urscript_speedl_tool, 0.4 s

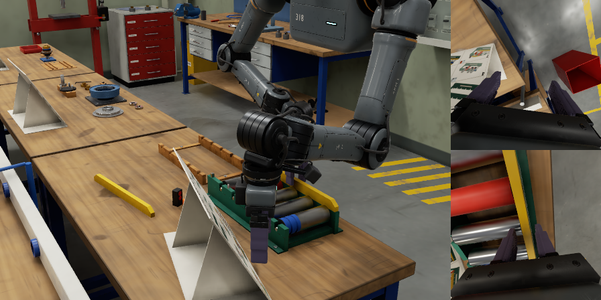R 209 687 1509, 0 100 0, 86 0 51, 37. L 59 511 852, 0 100 0, -13 0 -99, 94. Base. Camera 789, -1 36 93, 100 1 0

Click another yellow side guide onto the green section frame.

speedl(in_tool([0.045, -0.078, -0.063, 0.00, -0.01, 0.54]), a=5) # right
rq_move(156) # right
speedl(in_tool([0.000, 0.000, 0.000, 0.00, 0.00, 0.00]), a=5) # left
rq_move(0) # left
set_base([0.000, 0.000, 0.000])
